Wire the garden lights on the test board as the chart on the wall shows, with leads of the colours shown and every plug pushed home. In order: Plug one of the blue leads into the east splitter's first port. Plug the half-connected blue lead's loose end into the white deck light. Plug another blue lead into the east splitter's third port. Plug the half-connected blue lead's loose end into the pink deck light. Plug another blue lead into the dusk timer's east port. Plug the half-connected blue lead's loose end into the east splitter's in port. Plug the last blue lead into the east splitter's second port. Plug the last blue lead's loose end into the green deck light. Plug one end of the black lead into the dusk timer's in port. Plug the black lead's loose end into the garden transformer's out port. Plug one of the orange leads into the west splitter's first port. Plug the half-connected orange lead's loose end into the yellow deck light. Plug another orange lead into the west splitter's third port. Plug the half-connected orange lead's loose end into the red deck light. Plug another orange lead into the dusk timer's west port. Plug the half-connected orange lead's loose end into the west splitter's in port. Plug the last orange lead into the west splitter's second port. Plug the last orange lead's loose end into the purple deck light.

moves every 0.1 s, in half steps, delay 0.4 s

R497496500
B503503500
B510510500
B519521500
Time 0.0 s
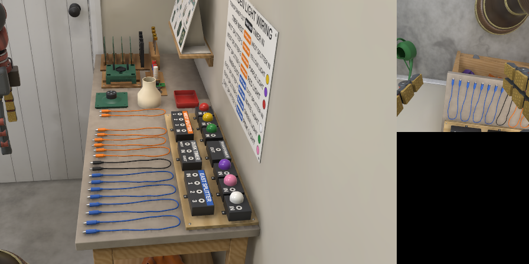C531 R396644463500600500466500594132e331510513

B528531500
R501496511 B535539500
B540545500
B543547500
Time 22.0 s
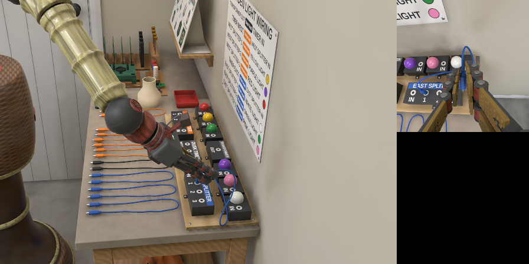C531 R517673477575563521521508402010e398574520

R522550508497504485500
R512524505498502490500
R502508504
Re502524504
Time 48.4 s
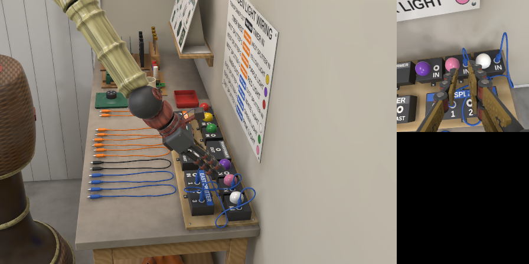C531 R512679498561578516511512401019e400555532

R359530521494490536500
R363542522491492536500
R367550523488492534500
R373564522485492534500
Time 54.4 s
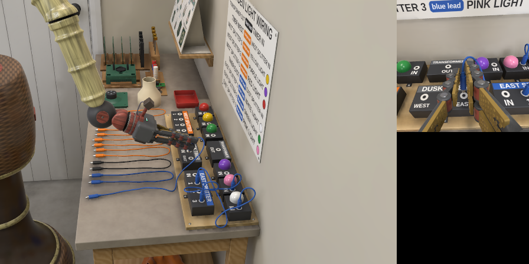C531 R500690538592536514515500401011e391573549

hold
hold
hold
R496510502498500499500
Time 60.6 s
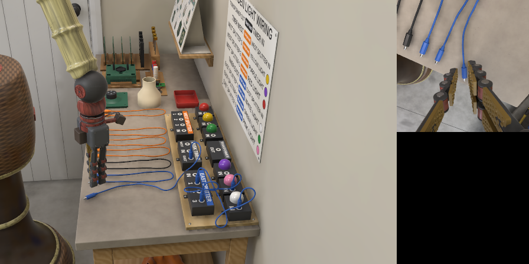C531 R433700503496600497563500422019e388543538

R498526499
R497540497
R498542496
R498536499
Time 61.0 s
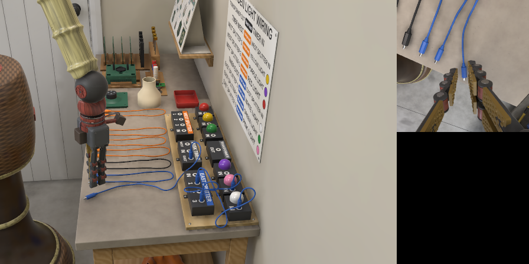C531 R433700503496600497563500422019e388544538

R496526502
R496512502
hold
hold
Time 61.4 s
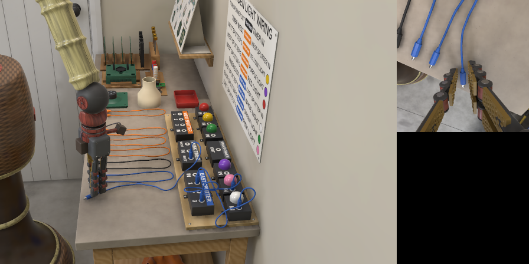C531 R433709502496600497563501423019e391550535

R497500500499500502489
hold
hold
R496500502500500500500
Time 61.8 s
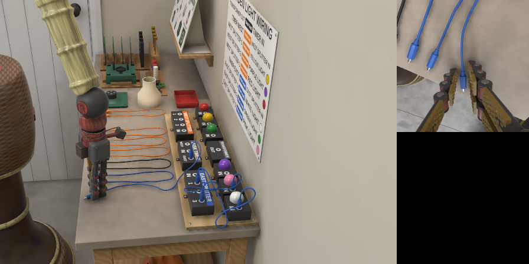C531 R433711502496600497563500423019e392551535

hold
hold
hold
hold
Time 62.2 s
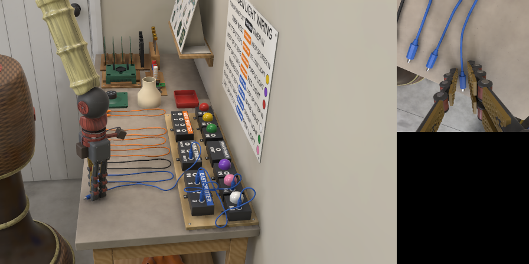C531 R433711502496600496563500423016e392551535

R496498505500500500496
hold
R497492503503500500500
R500480503506502499500
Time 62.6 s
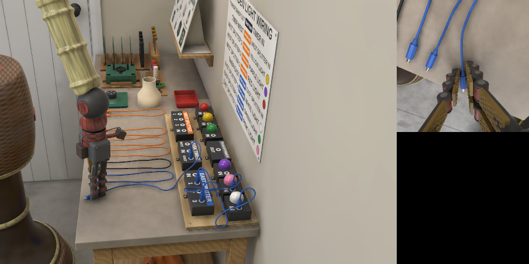C531 R433711502496600496563500423011e392551535

R507456501514504496500
R515432504522508492500
R532420505531514487500
R560418508539520481500
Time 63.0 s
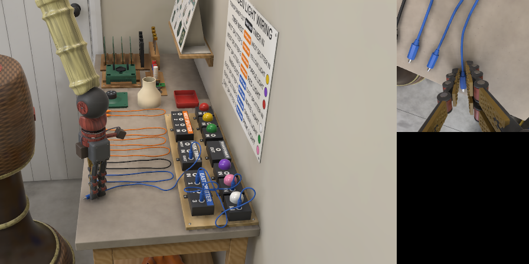C531 R433710502496600498563501422011e392550535

R585424510543524473500
R599432512539526465500
R603442517534528458500
R603452520525530453500
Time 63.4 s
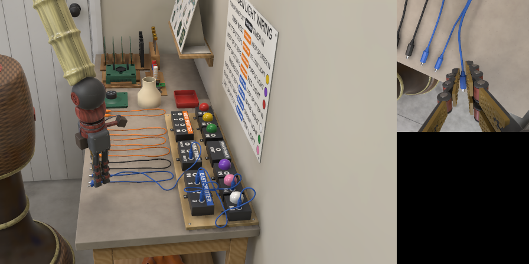C531 R440696503505599516556511418011e386545532

R600464520518530450500
R599474522512528448500
R595484523508528447500
R593494525503526446500
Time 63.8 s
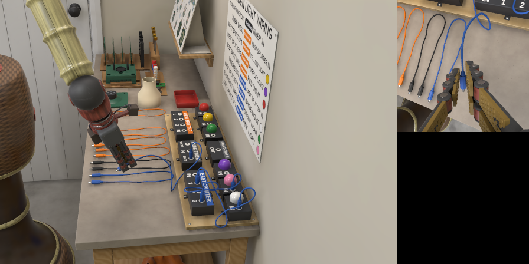C531 R461685506534588535544518412011e384546528

R592500526500526446500
R592504526498524446500
R585512526498522452500
R572526520499520460500
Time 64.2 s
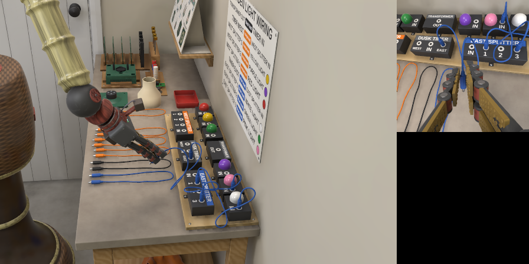C531 R481682511567568530532510406011e385552531

R554532513501516470500
R533526507501510480500
R517514504500506487500
hold
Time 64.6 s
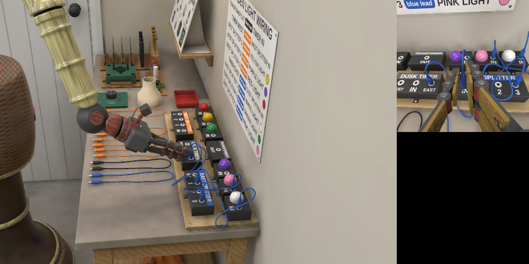C531 R498686515588543519520501402011e391567535

hold
hold
hold
R502512501
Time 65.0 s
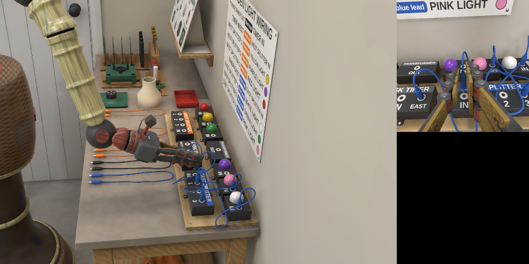C531 R504691516593534514515500401011e394576536

R503524500497500500500
R500528500
R496518502
R489506501
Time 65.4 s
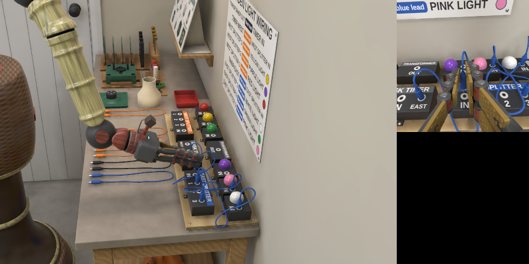C531 R504691516593534514515500401011e395576535

R483504502
R482506500
R479508501499500504500
R480516502
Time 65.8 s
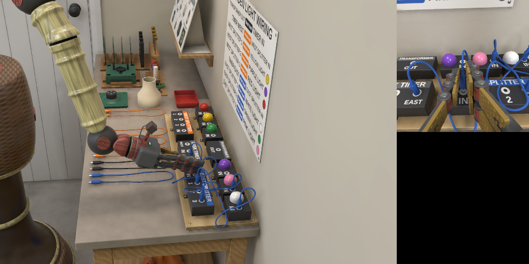C531 R504695516593534514515498401011e396580535

R483520504499500507500
R486522504
R488524505501500508500
hold
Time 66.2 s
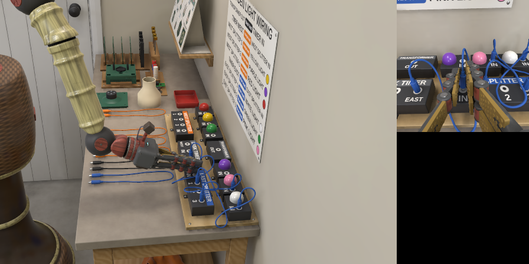C531 R502695516593534514515498401011e395580534

R488516505501500506504
hold
R488514505
R492508504500500503500
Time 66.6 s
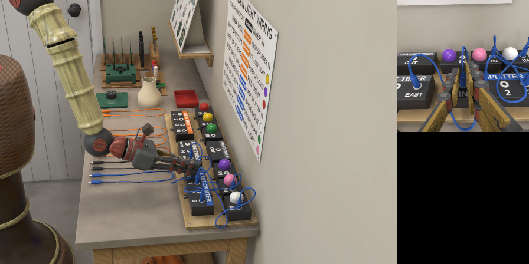C531 R502697516593535514515498401011e395581534

R496500502502500501500
R499498502
R499498502500500500500
hold
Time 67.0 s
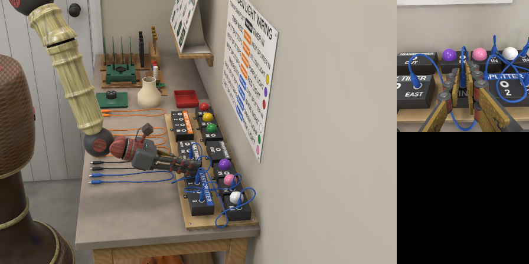C531 R502697516593534514516498401011e395581534

hold
hold
hold
R497496500
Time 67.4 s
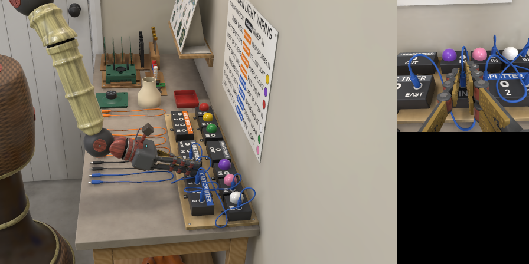C531 R502697516593534514516498401011e395581534

hold
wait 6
R497496500500500500510
R497496500500500500508
hold
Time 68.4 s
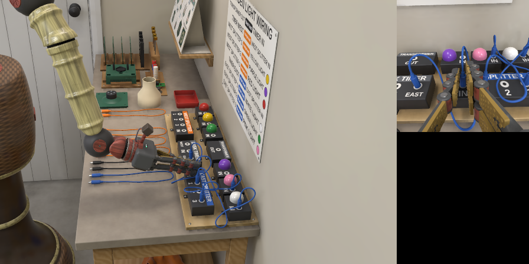C531 R502697516593534514516498401011e395581534

hold
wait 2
R495494503
R482490500
R464484496
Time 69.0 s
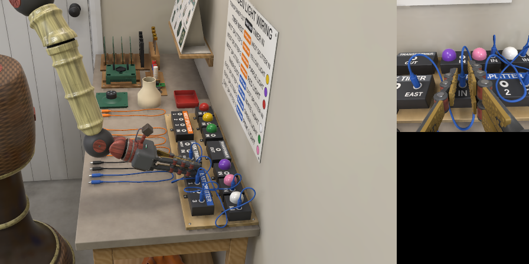C531 R502697515593534514516498401019e395581534

R441472493501500506500
R428460490503500513500
R424446489501500527500
R424444492503498541500
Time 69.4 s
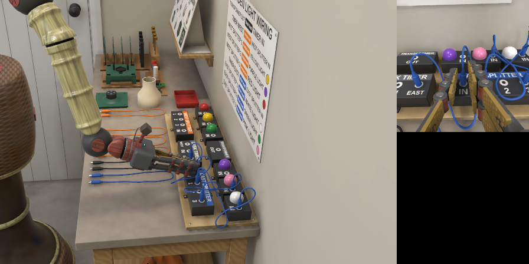C531 R498696515593535514516498401019e393579534

R420446499505496551500
R414462507507494555500
R409480513508494556500
R406494516508494556500
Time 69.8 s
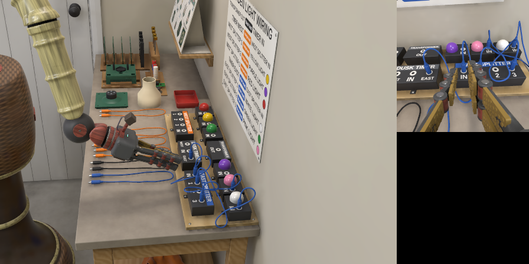C531 R484687513586549514515502401019e384561534

R404508519504492558500
R405518521500492557500
R408528523494492555500
R412538526488492555500
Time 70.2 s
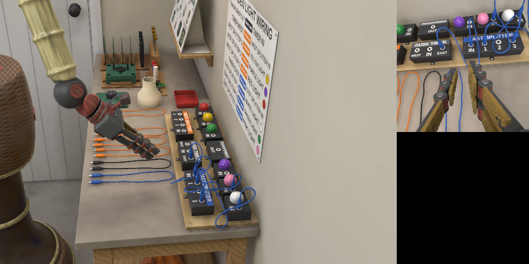C531 R466682516562576520516514402019e379541537

R420546525481492552500
R431550521473494548500
R444546518473496540500
R456538516475498531500
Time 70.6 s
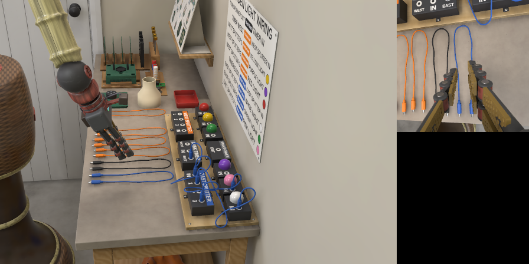C531 R448688520529594520515517403019e383534539

R468526510482498522500
R479516506489500514500
hold
R496500502497500503500
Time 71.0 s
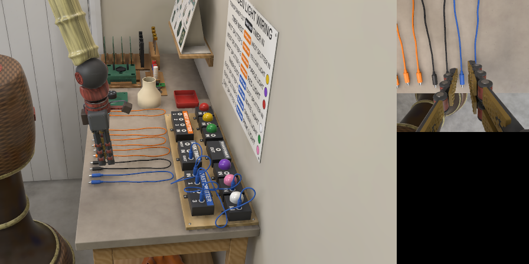C531 R436698524501600505515505401019e391536545

hold
hold
R499498502
R496510502
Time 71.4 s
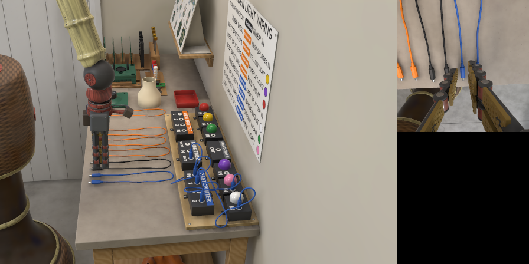C531 R434700524495600500515501401019e394537547

R496526502498498499500
R495538503
R495540503
R496534502
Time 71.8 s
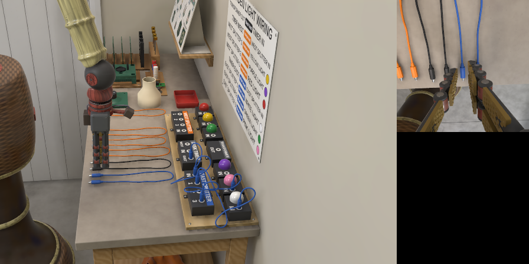C531 R434701525495600500515500401019e395538546

R496526502
R499512502
hold
hold
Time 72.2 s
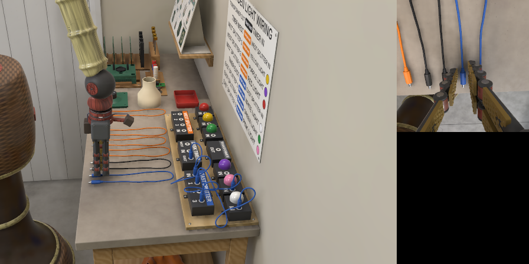C531 R433709525494600499516500401019e398544545

R497500500500500500488
hold
hold
hold
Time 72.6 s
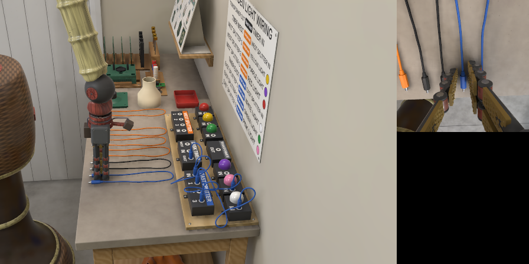C531 R433711525495600499516499401019e399545544

hold
hold
hold
hold
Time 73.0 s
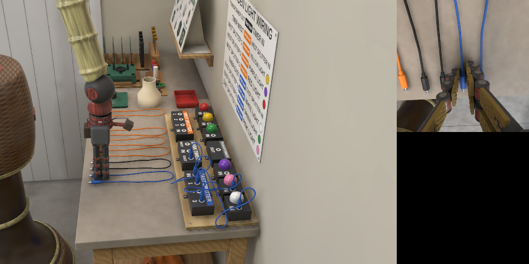C531 R433711525495600499515499401011e399545544

R497492503501498498504
R500480503504498495500
R506458499508500491500
R513434497514502486500
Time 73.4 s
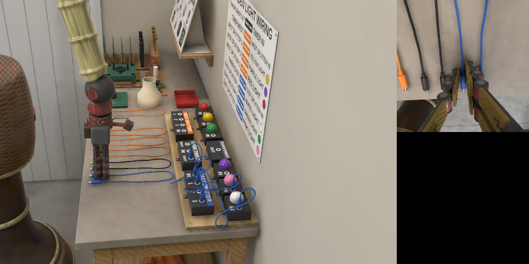C531 R433711525495600499516499401011e399545544

R530422489521502478500
R554422475525502469500
R579428461527504460500
R597432451525506453500
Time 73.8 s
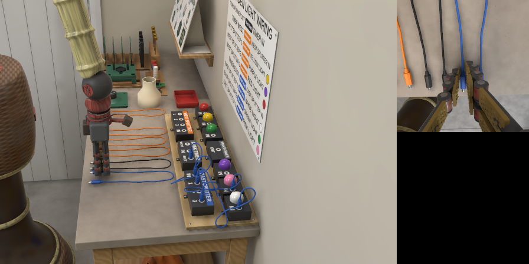C531 R435704525501600503516503401011e394540544

R607438448518508450500
R610448448512510448500
R610462451506510445500
R610474451500508443500
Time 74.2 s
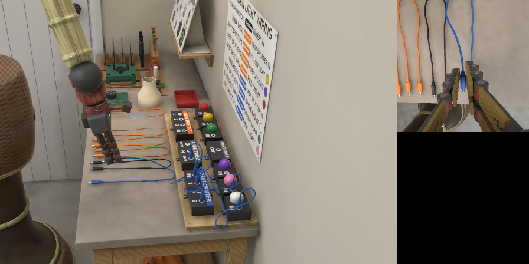C531 R449690518525595520516516403011e386536537

R607484451494508444500
R606492453492508444500
R604498456490506443500
R600504458490506446500
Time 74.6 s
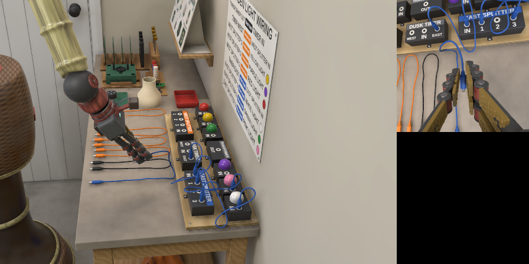C531 R472683508557579522516516403011e384543532

R589512467494504451500
R575526484496504461500
R554532498499502470500
R533526507501502480500
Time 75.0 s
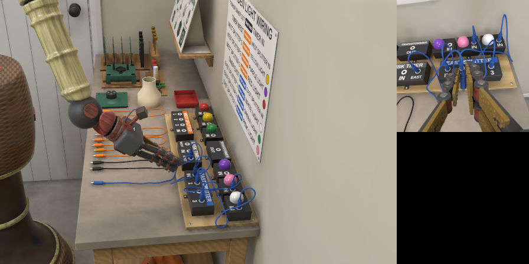C531 R493683498583554516516504401011e389560527

R516512506
hold
R499496502
hold
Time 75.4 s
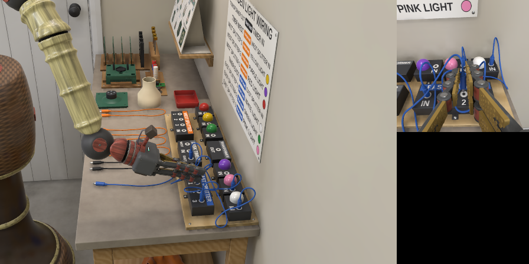C531 R506689496592536514516500401011e395577524

hold
R499498502
hold
R499504502498500499500
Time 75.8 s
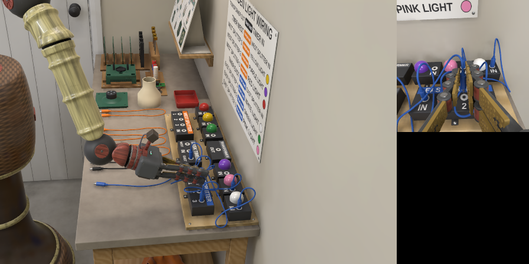C531 R507690496593534514515500401011e395579524

R500520503497500497500
R500530503
R497526503497500500500
R493510499
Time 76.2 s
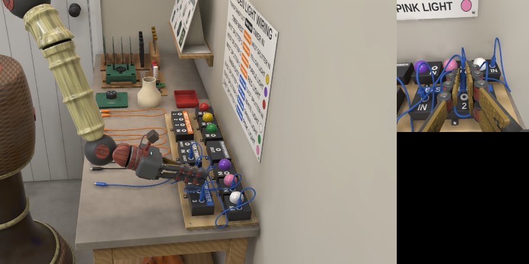C531 R507690496593534514515499401011e396580524

R486504501
R482504500
R479508501
R480512502501500506500
